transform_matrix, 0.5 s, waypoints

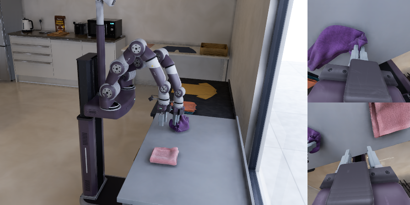R 388 -186 973, -1 0 -100, -17 -99 0, 50. L 449 26 872, -6 -7 -100, -71 -70 9, 7. Base. Camera 593 -1752 1723, -15 92 -37, 98 18 4
right matrix: 0.985 -0.170 -0.010 0.388 -0.170 -0.985 0.003 -0.186 -0.010 -0.001 -1.000 0.973; gripper: 0.050
left matrix: 0.705 -0.706 -0.062 0.449 -0.709 -0.702 -0.067 0.026 0.004 0.092 -0.996 0.872; gripper: 0.007
base: 0.000 0.000 0.000

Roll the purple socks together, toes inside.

right matrix: 0.985 -0.170 -0.010 0.389 -0.170 -0.985 0.003 -0.185 -0.011 -0.001 -1.000 0.972
left matrix: 0.782 -0.581 -0.228 0.478 -0.624 -0.725 -0.291 0.058 0.004 0.370 -0.929 0.859; gripper: 0.030
